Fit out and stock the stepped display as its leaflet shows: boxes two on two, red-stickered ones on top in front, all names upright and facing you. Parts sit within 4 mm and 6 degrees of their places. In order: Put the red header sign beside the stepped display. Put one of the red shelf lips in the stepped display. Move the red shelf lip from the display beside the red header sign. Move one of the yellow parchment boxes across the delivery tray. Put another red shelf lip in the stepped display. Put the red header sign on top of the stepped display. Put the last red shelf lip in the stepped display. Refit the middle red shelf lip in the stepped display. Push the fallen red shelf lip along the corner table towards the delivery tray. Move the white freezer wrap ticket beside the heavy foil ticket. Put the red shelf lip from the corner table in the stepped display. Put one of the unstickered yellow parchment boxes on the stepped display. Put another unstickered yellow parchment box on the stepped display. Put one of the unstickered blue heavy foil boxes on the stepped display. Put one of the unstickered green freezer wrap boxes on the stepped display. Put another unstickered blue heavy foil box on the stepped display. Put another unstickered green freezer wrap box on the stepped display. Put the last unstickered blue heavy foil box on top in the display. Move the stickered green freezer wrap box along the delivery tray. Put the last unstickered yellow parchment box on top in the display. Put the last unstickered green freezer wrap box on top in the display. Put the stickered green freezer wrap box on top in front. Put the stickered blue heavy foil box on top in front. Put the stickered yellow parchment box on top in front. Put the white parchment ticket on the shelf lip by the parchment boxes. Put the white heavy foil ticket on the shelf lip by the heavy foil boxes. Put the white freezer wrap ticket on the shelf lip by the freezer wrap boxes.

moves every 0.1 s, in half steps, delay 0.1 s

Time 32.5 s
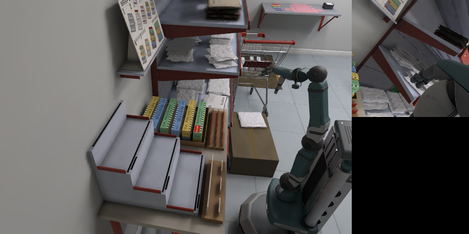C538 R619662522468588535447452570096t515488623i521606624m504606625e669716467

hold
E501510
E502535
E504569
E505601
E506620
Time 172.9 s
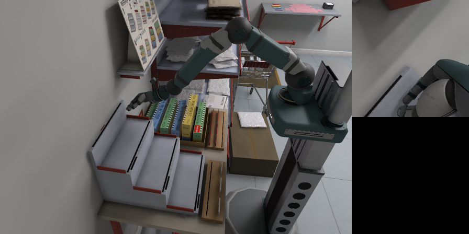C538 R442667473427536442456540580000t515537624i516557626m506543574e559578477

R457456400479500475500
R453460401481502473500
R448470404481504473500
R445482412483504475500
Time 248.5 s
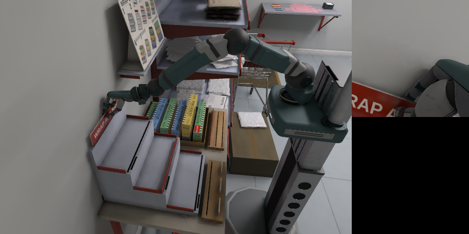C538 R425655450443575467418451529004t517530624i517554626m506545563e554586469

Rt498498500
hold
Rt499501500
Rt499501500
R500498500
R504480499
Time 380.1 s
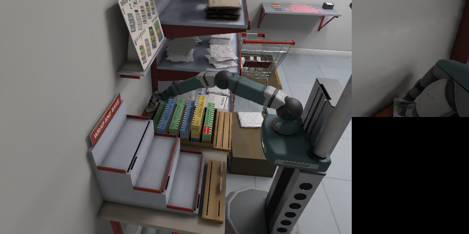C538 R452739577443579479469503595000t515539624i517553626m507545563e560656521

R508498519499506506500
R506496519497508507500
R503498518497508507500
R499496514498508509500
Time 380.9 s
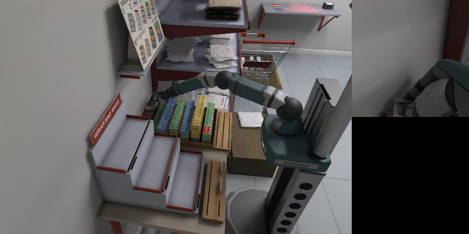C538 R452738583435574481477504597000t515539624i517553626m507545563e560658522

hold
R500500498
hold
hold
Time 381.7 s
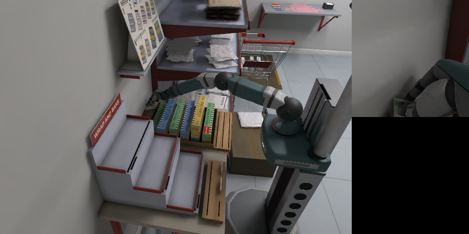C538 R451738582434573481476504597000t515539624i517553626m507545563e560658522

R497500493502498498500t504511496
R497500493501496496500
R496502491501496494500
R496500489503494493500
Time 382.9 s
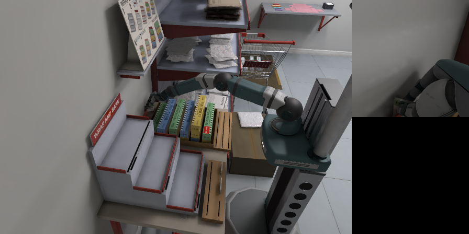C538 R449738577442579479469503595000t516539624i517553626m507545563e559659520

R500500498
R499500494500498498500
R496498489501496496500
R493498485503494495500
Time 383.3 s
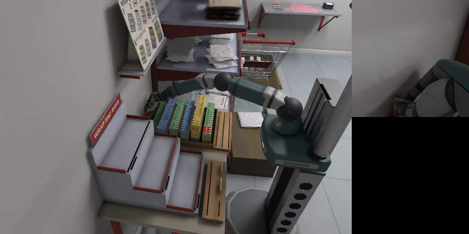C538 R449739576443579478468503595000t516539624i517553626m507545563e558659520

R493498483505492493500
R495498487508486488500
R498498488509482484500
R500498490511480482500
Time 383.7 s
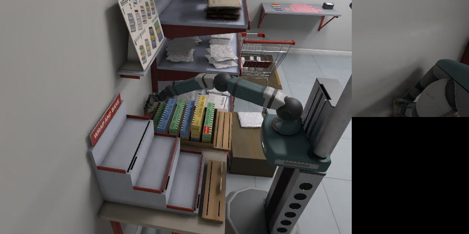C538 R448738573450584478461501592000t516539624i517553626m507545563e558659519

R500496490511480482500
R502496489511480484500
R502496489512480486500
R504496491512480486500
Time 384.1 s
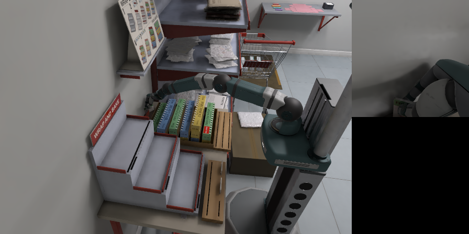C538 R449738571464591479448500586000t516539624i517553626m507545563e557660518

R506496489512480486500
R508498488512480488500
R510498488512480490500
R510498488514478489500
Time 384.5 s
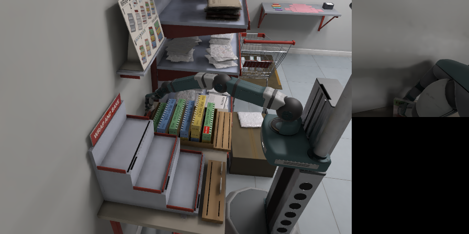C538 R451738569476595483436498577000t516539624i517553626m507545563e557658517

R510496486514478489500
R512498486514478487500
R512498488512478490500
R510498488513480492500
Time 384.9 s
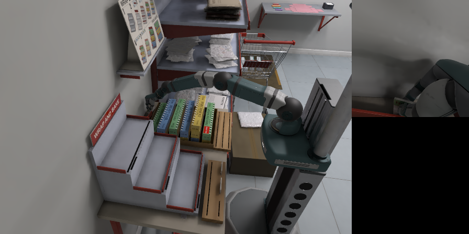C538 R454737567486598490425496566000t516539624i517553626m507545563e557654516

R510500488511482492500
R508500490509484494500
R509500492509488494500
R507500493507490497500
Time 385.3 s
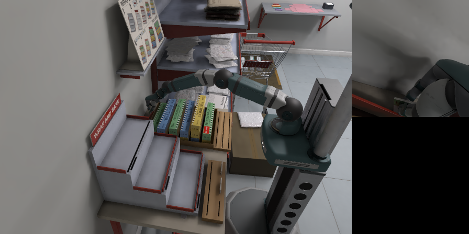C538 R456737565491600497417495556000t516539624i517553626m507545563e557651515

R505498495506492497500
R506498497
R504500497502498500500
R502500500502498500500
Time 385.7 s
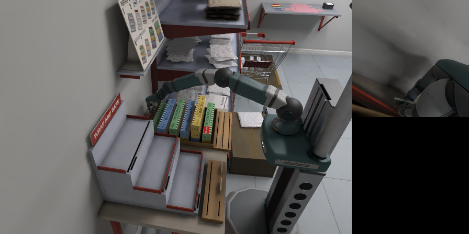C538 R457737564493600499414495552000t516539624i517553626m507545563e558649515

hold
hold
hold
hold
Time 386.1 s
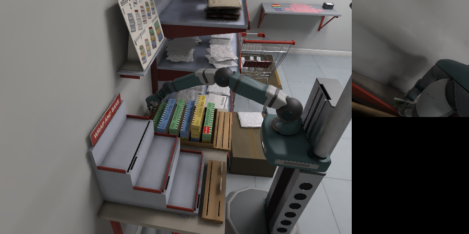C538 R457737564494600500414494551000t516539624i517553626m507545563e558649515

R496490501
R490474502t503509497i501490497
R490450502t503508497i501491497
R495432497t502508497
R505420473501498504500t502508497
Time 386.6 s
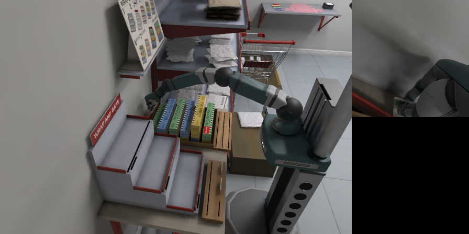C538 R456730565493600500414494551000t516539624i517553626m507545563e559646514

R514420442499496506500i501492497
R519428417500496508500t502508498
R522442402500494510500
R525452396498492511500
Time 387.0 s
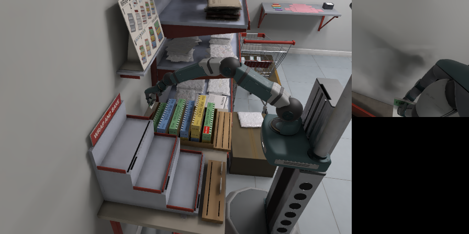C538 R458715552488599500413490549000t516538624i517553626m507545563e565626506

R526456391498492511500
R528460389498492513500t502507498m500499501
R532464390496492513500
R534468390496492513500i500492498
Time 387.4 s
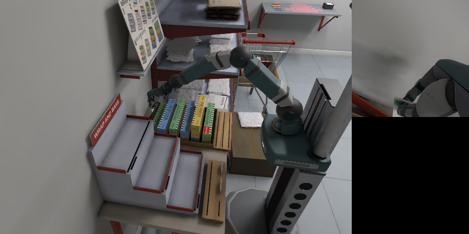C538 R464706530479598498412481544000t516539624i517553626m507545564e573611495

R536470389494492511500
R536474387494490511500
R538476387494490513500
R540478389492490514500
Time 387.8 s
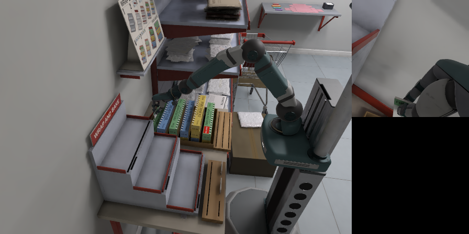C538 R471700508470595494411474539000t516539624i516553626m507544564e582601486

R542482388490490514500
R544486388490490514500
R546490388488488512500
R548494389488488512500
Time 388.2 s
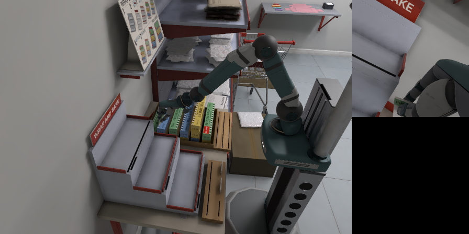C538 R480696485461591486412467534000t516538624i516553626m507544564e590596479

R550500389486486513500
R551504391484486513500
R553508390482486514500
R555514392482486512500t501507498
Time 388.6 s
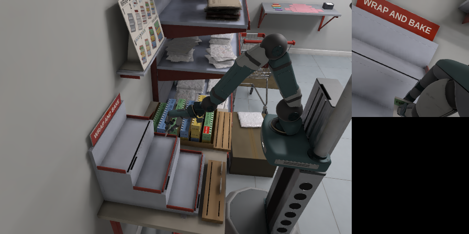C538 R491696463454585473412462530000t516538624i516553626m507544564e594593474

R555518394482484512500
R558524396479484510500
R560528399479484510500
R563530401477482508500
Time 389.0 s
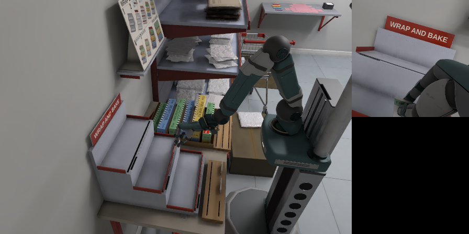C538 R503699442451576458413458526000t516538624i516553626m507544564e592595467

R565534404477482508500
R570538405475482507500
R572540409475480507500
R575544413474480505500
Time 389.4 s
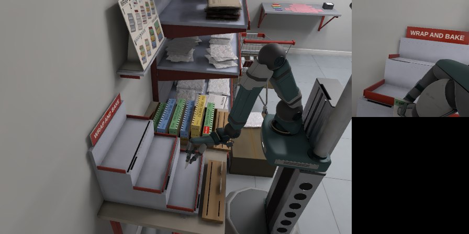C538 R516706423453565441412457522000t516538624i516553626m507544564e585601457

R576546418474480505500
R577552422476480502500
R576554429476480501500
R566556439480482500500
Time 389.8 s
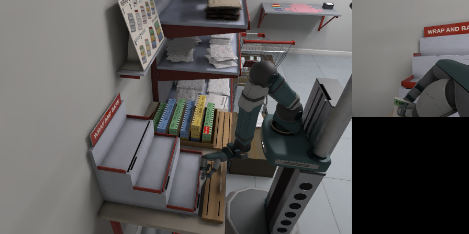C538 R532715407461553425411458517000t516538624i516553626m507544564e576615442

R554554453484484501500
R533550469490490500500
R515540483
R505524493
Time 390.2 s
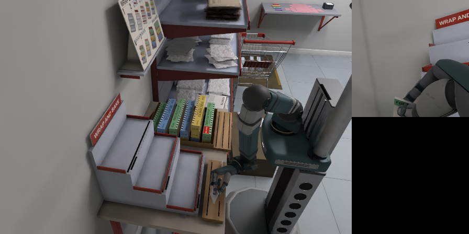C538 R541725398468545417409460513000t516538624i516553626m507544564e571629431

hold
R502500500500500500500t500507497
hold
hold
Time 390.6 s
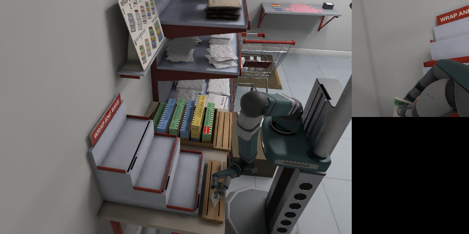C538 R542727398469545416409459512000t515538624i516553626m507544564e570630431

R500492500e500490500
R500476500e500476500
R500460500e500460500
R500450500e502448502
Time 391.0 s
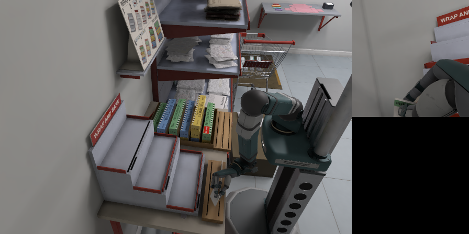C538 R542723398469545416409459512000t515538624i516553626m507544564e571626431

R500444500e505442505
R500450502e503448504
R500456502e500456502
R500460500e500460500
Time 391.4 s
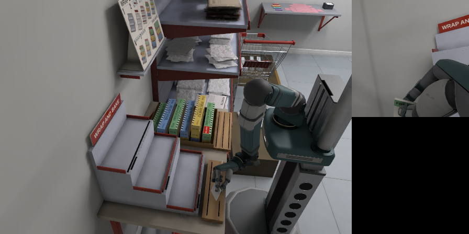C538 R542713398469545416409460512000t515538624i516553626m507544564e571615431

R500460498e500460500
R500460500e500460498
R500462500e498464498
R500472500e493474495
